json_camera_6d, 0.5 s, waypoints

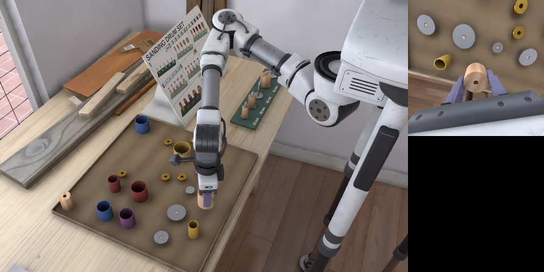R 6 166 1068, -1 71 70, -8 -70 71, 48. Base. Camera 952, 1 -71 -70
{"arm": {"position": [0.006, 0.166, 1.068], "rotation": [-0.997, 0.047, -0.067, -0.080, -0.700, 0.710], "gripper": 0.048}, "base": [0.000, 0.000, 0.000]}

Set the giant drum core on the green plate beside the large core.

{"arm": {"position": [0.026, -0.010, 1.171], "rotation": [-0.997, 0.049, -0.064, -0.080, -0.700, 0.710], "gripper": 0.039}, "base": [0.000, 0.000, 0.000]}
